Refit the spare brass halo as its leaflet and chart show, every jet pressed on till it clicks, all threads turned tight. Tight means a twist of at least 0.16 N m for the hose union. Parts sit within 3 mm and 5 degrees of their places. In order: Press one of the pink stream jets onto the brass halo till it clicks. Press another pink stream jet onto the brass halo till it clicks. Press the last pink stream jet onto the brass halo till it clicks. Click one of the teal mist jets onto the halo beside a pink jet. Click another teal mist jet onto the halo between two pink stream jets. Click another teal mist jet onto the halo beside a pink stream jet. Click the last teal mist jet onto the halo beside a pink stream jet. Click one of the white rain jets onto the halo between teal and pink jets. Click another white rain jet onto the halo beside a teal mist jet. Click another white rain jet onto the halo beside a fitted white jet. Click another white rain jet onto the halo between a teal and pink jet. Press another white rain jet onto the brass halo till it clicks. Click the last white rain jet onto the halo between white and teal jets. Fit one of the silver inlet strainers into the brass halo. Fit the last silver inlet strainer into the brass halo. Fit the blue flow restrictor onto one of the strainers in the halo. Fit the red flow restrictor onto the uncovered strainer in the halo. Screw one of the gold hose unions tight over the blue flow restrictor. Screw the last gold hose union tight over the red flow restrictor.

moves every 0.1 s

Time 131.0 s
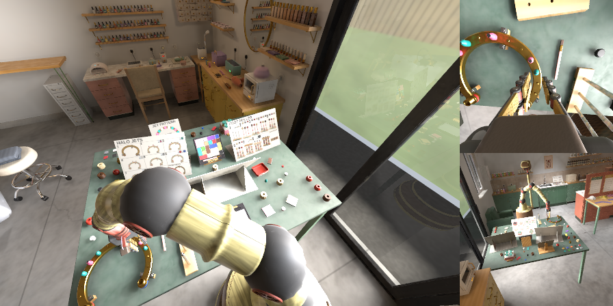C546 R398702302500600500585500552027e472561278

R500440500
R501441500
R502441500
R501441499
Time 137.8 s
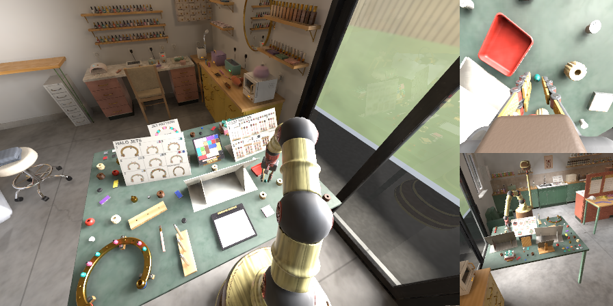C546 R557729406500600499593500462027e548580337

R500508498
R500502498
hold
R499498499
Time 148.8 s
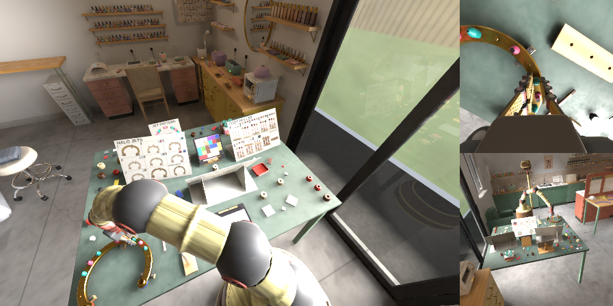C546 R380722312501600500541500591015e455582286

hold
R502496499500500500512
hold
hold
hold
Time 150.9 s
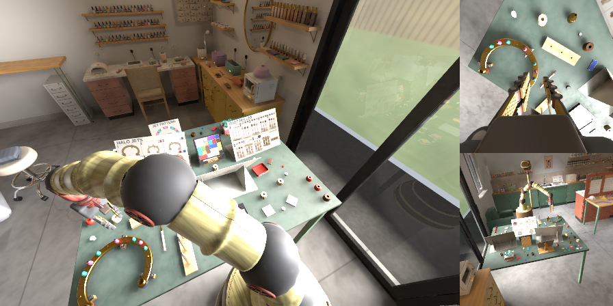C546 R383665315500600501542500591032e474556280

R524452519499505500500
R531461525499506499500
R537471531500507499500
R540479534500508499500
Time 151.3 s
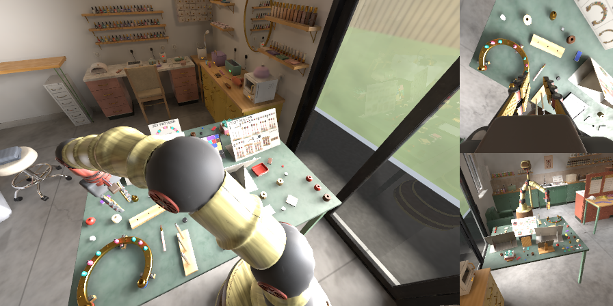C546 R393652324500600500549500587032e484549281

R543488535500509500500
R543494535500509500500
R544497536501509499500
R544498536501509499500
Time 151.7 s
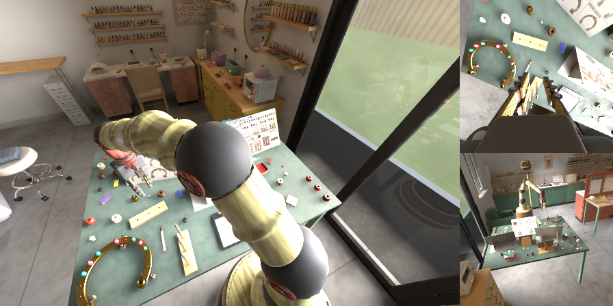C546 R413649341500600500561500579032e494545284

R544499536501508499500
R544499536500508499500
R544498536500509500500
R544499536501509500500
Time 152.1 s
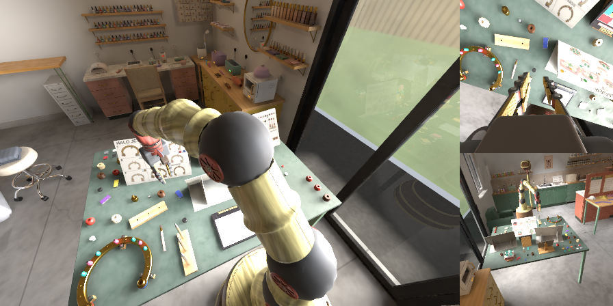C546 R431649356499600499570501571032e502543287

R544499536501509499500
R544498536501508499500
R544498536501508499500
R544498536501509499500
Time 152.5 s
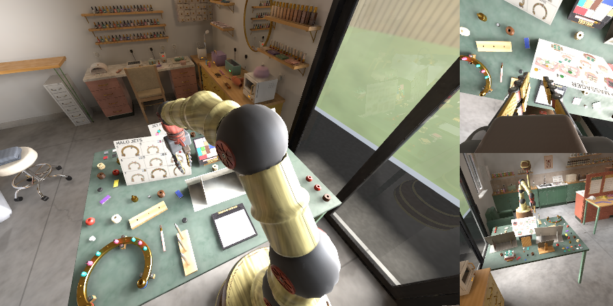C546 R448649371500600500579500562032e508543292

R544498536501509500500
R543498537500509500500
R544498537500509499500
R544499536501509499500
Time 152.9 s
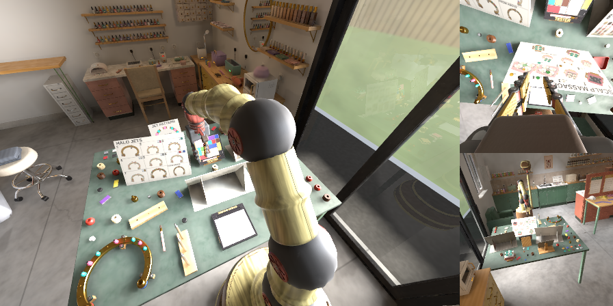C546 R466649387500600499586501551032e512544298

R544499535501508499500
R544498535501508499500
R544498536501509500500
R543498536501509500500
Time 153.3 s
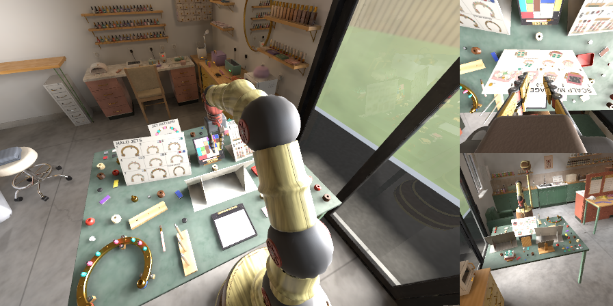C546 R484649402499600500592501539032e517546306

R544499536500509499500
R544499536500509499500
R543499536501509500500
R543498535501508500500
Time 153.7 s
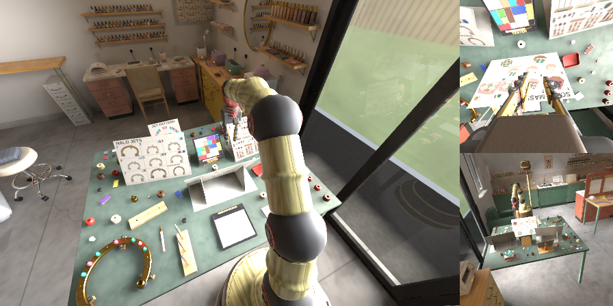C546 R502649417499600499596501527032e523551316

R543498535501508499500
R543498535501509499500
R543499536501509499500
R543500535501509500500
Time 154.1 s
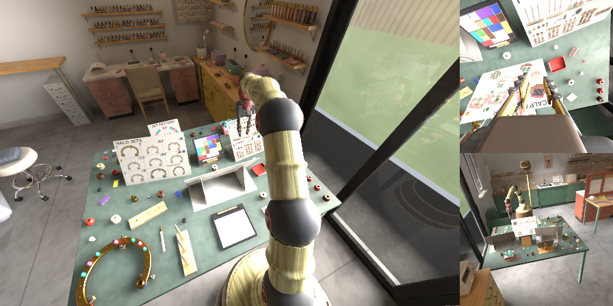C546 R520649432500600499599500515032e529559327

R542503535501508500500
R541508534501508499500
R538517531501508499500
R534527528501507499500
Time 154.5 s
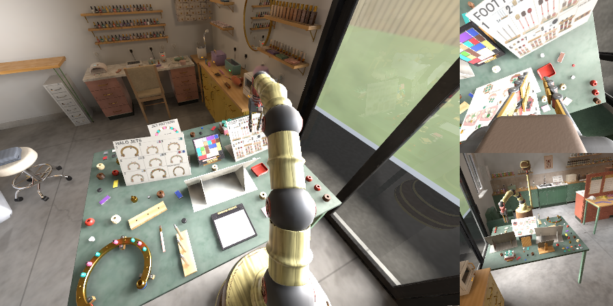C546 R537655446500600499600500503032e536571340

R528536523501506500500
R521544518501505500500
R513550511501503499500
R507553504
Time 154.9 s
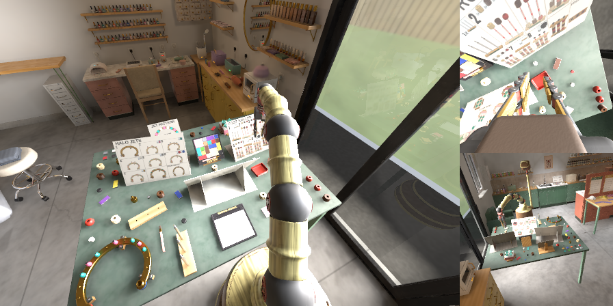C546 R545674454500600499600500497032e540585349

R502554501
R499554499501500500500
R498555498
R499555498
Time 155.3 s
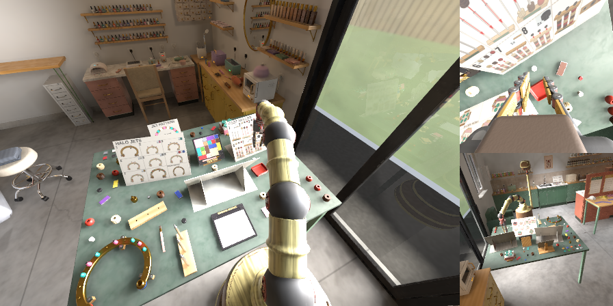C546 R546698454500600499600500497032e541595353

R499551497
R499543498
R498532497
R499521498
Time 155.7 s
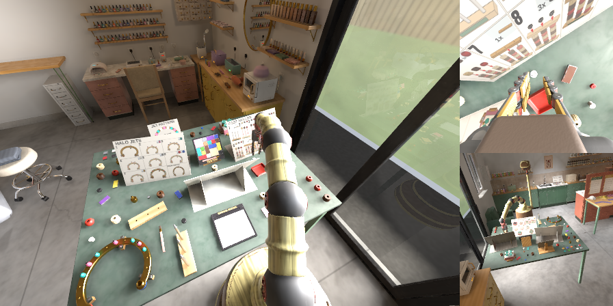C546 R546714454500600499600500497032e541604356

R499512498
R499507498
R499503498
hold
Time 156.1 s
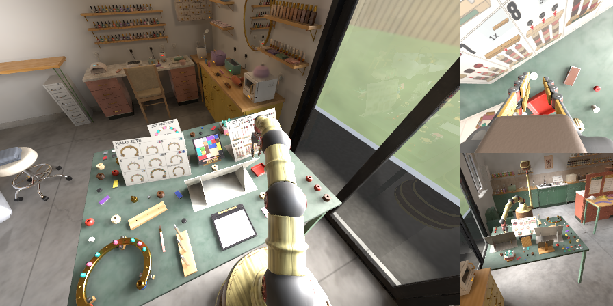C546 R546719454500600500600500497032e541606357

R500499499
hold
hold
hold
R499497498
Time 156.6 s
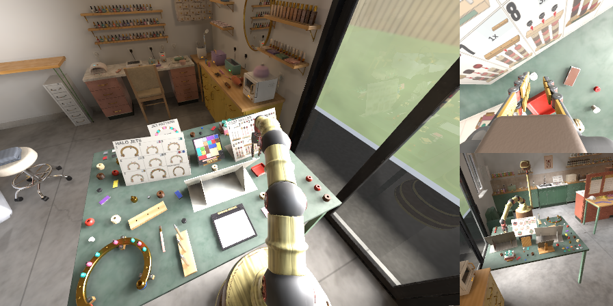C546 R546719454500600500600500497032e541607357

R498497497
hold
R498498497
R499498498
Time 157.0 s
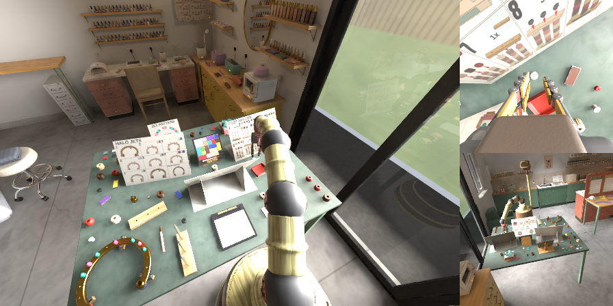C546 R545719454500600500600500497032e541606357

hold
hold
R498507498
R496517497
R495524496
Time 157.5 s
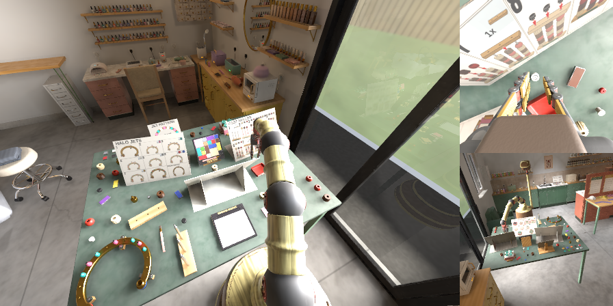C546 R544724453500600499600500497032e541608358

R496521497
R498515498
R499508498
R500502498
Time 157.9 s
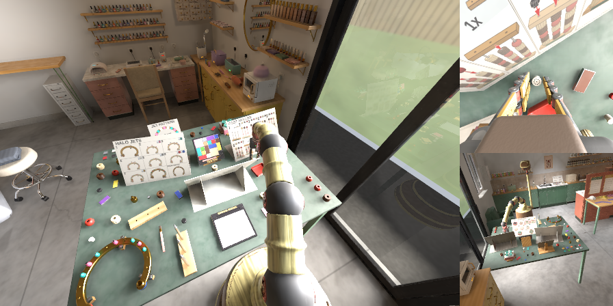C546 R544731453500600500600500497032e540613359

hold
hold
hold
R499498499500500500468
hold
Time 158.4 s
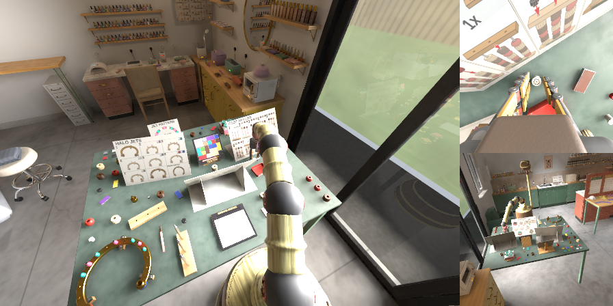C546 R544731453500600500600500497032e540613359

hold
R500497498
hold
hold
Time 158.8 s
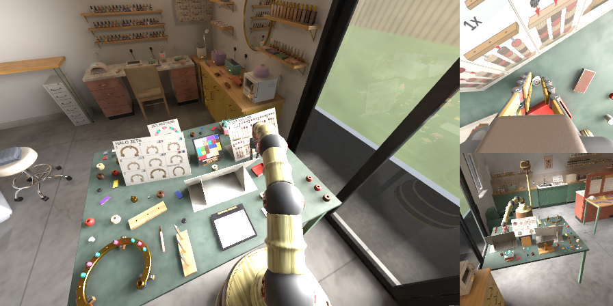C546 R544731453500600500600500497023e540613359

hold
hold
hold
hold
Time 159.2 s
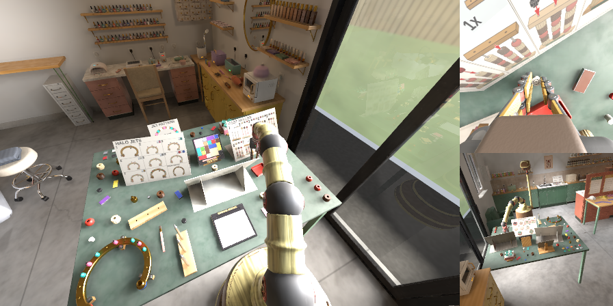C546 R544731453500600500600500497020e540613359

R500494498
R500482498
R499468498
R499456498
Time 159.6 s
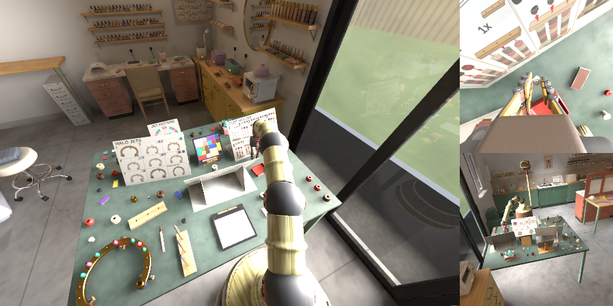C546 R544725453500600500600500497019e540608357

R499450498
R500445499
R500442499
R500441498
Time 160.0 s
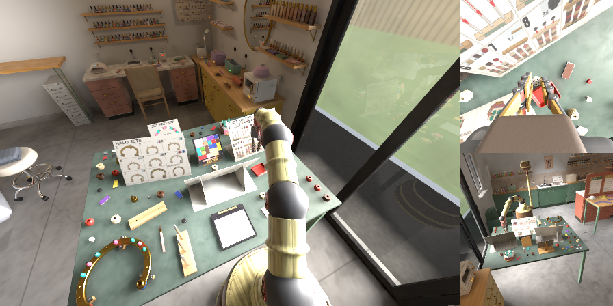C546 R544703453500600500600500497019e540596353

R499441498
R497441497
R493442493500499500500
R488443489500497500500
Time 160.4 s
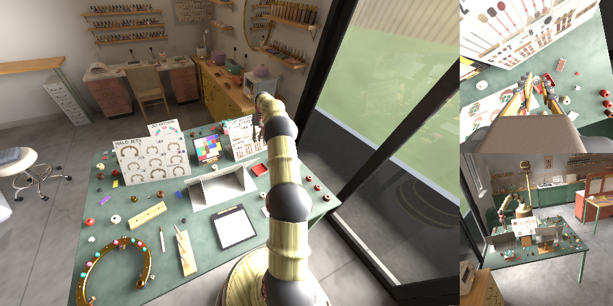C546 R542679452500600500600500497019e539585348

R481448482500495500500
R472455476500493500500
R464464471499492500500
R460474467499491500500
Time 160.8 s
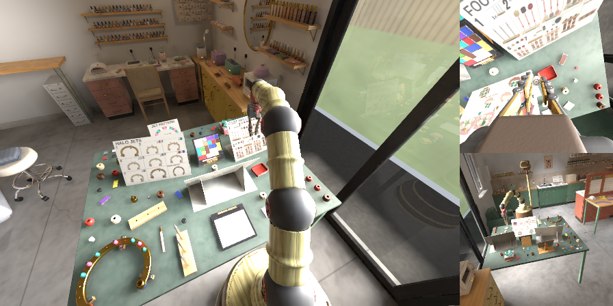C546 R532660444500600501600500507019e534571339

R457484465499490500500
R456492463499489500500
R455496462499489500500
R455498462500489500500
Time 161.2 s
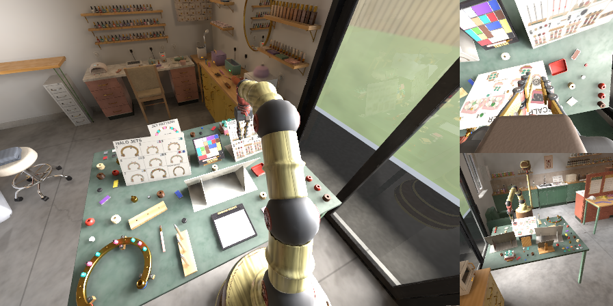C546 R514656429501600500598499522019e527560327

R455498462500489501500
R455498462499489501500
R456498463499489500500
R456499463499489500500
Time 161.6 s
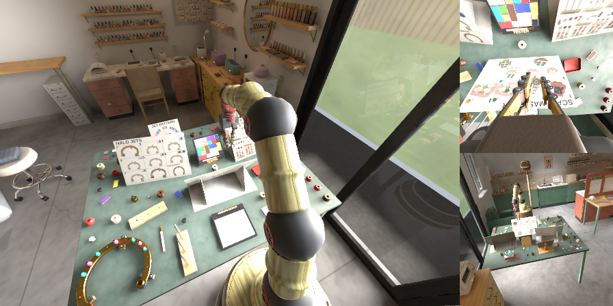C546 R495656414501600500593499537019e520553317

R456499463500489501500
R456498463500489501500
R456497463499489501500
R456498462499489500500
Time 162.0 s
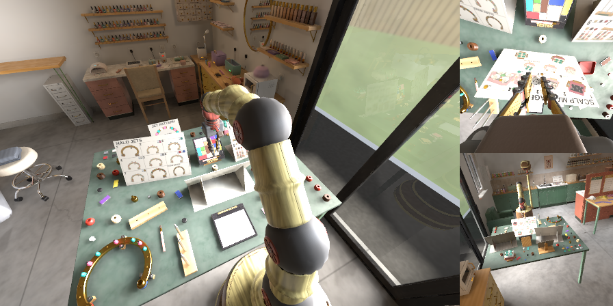C546 R476656399500600501586499552019e514549308

R456499463499489500500
R456499463499489501500
R457498464500489501500
R457498464500489501500
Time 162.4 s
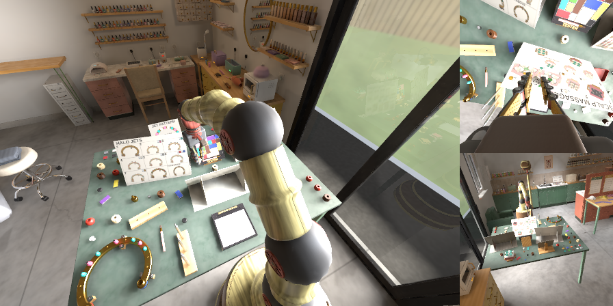C546 R460656386501600500577499563019e508547300

R457498463499489501500
R457498463499489501500
R458498464499489501500
R457499464500490501500
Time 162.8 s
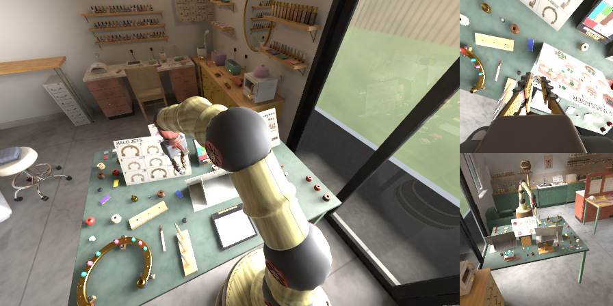C546 R439656369501600500565499576019e502546295

R457499464500490501500
R457498463499489501500
R457498463499489501500
R457498463499489501500
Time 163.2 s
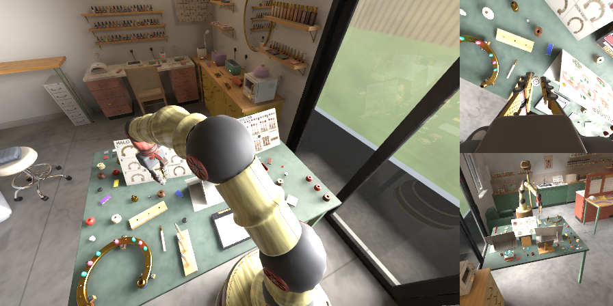C546 R420656354501600500552499585019e495547290

R457498464500489501500
R457498464500489501500
R457498463500489500500
R457498463499489500500
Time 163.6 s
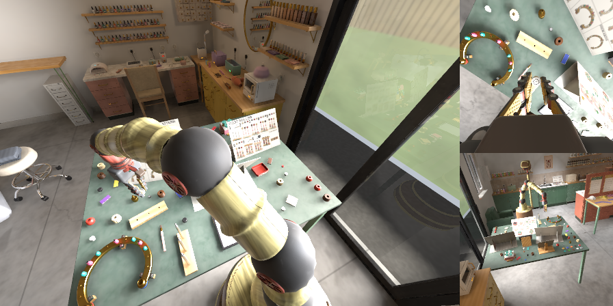C546 R401656339501600501538499593019e486550287

R457499464499489501500
R458501464499489501500
R459504464500489501500
R460513465500490501500
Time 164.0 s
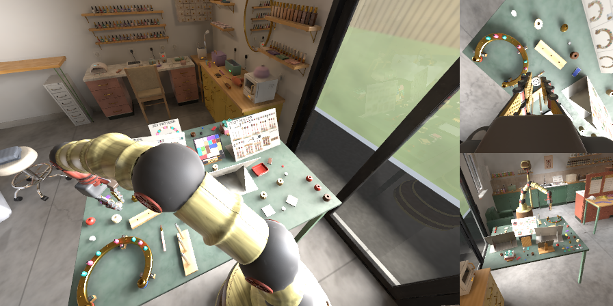C546 R385657326501600500524500597019e475555283

R465525470500491501500
R473538477499493501500
R483547484499495501500
R492553492
